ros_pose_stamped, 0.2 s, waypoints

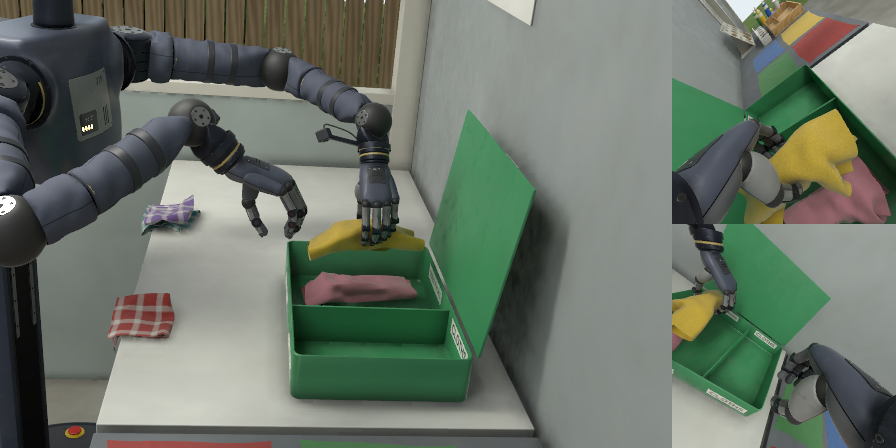R 539 -151 292, 16 6 -98, 93 33 17, 26, tips 15 26 124, 21 67 125, 4 67 125, -12 67 122, -28 69 109. L 628 143 181, -4 8 -100, -41 91 9, 50, tips 16 -11 124, 21 -76 125, 4 -75 126, -13 -72 121, -28 -70 109. Base. Camera 918 -1326 832, -21 89 -39, 96 26 8
right_pose: {position: {x: 0.5388, y: -0.1512, z: 0.2918}, orientation: {x: 0.573, y: 0.815, z: 0.071, w: 0.050}}
right_gripper: {position: 0.0257}
right_thumb: {thumb_x: 0.0151, thumb_y: 0.0262, thumb_z: 0.1240}
right_index: {index_x: 0.0207, index_y: 0.0668, index_z: 0.1253}
right_middle: {middle_x: 0.0041, middle_y: 0.0670, middle_z: 0.1250}
right_ring: {ring_x: -0.0124, ring_y: 0.0672, ring_z: 0.1216}
right_little: {little_x: -0.0278, little_y: 0.0692, little_z: 0.1089}
left_pose: {position: {x: 0.6282, y: 0.1434, z: 0.1808}, orientation: {x: 0.210, y: -0.977, z: -0.041, w: 0.012}}
left_gripper: {position: 0.0500}
left_thumb: {thumb_x: 0.0162, thumb_y: -0.0105, thumb_z: 0.1245}
left_index: {index_x: 0.0207, index_y: -0.0760, index_z: 0.1253}
left_middle: {middle_x: 0.0038, middle_y: -0.0750, middle_z: 0.1257}
left_ring: {ring_x: -0.0125, ring_y: -0.0721, ring_z: 0.1213}
left_little: {little_x: -0.0280, little_y: -0.0703, little_z: 0.1094}
base: {forward: 0.0000, left: 0.0000, turn_left: 0.000}

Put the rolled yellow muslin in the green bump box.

right_pose: {position: {x: 0.5384, y: -0.1514, z: 0.2917}, orientation: {x: 0.573, y: 0.815, z: 0.071, w: 0.050}}
right_gripper: {position: 0.0251}
right_thumb: {thumb_x: 0.0151, thumb_y: 0.0265, thumb_z: 0.1239}
right_index: {index_x: 0.0207, index_y: 0.0669, index_z: 0.1253}
right_middle: {middle_x: 0.0041, middle_y: 0.0663, middle_z: 0.1250}
right_ring: {ring_x: -0.0127, ring_y: 0.0668, ring_z: 0.1216}
right_little: {little_x: -0.0279, little_y: 0.0694, little_z: 0.1089}
left_pose: {position: {x: 0.6414, y: 0.1154, z: 0.1756}, orientation: {x: 0.189, y: -0.981, z: -0.042, w: 0.005}}
left_gripper: {position: 0.0351}
left_thumb: {thumb_x: 0.0163, thumb_y: -0.0349, thumb_z: 0.1207}
left_index: {index_x: 0.0205, index_y: -0.0622, index_z: 0.1229}
left_middle: {middle_x: 0.0040, middle_y: -0.0679, middle_z: 0.1240}
left_ring: {ring_x: -0.0124, ring_y: -0.0696, ring_z: 0.1208}
left_little: {little_x: -0.0279, little_y: -0.0707, little_z: 0.1094}
